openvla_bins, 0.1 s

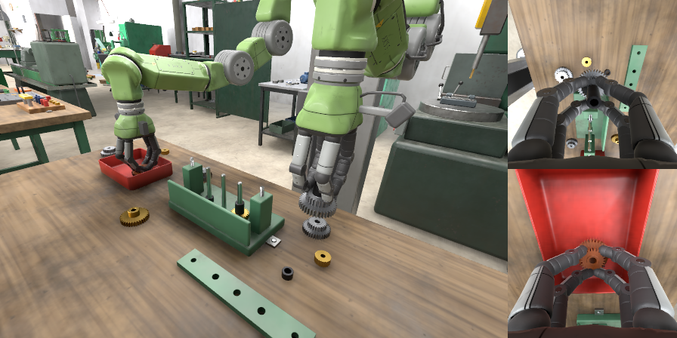R -310 -7 692, -3 90 44, 61 -33 72, 15, tips 19 -14 146, 18 17 146, -18 7 144, -18 -5 143. L 97 27 373, -3 90 44, -62 32 -72, 9, tips 20 11 146, 18 -14 146, -18 -5 143, -18 7 144. Base. Camera 1176, 3 -90 -44

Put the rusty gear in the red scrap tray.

128 128 128 128 128 128 0 128 128 128 128 128 128 128 129 128 128 128 129 128 128 128 128 128 128 0 128 128 128 128 128 128 128 128 128 128 128 128 128 128 128
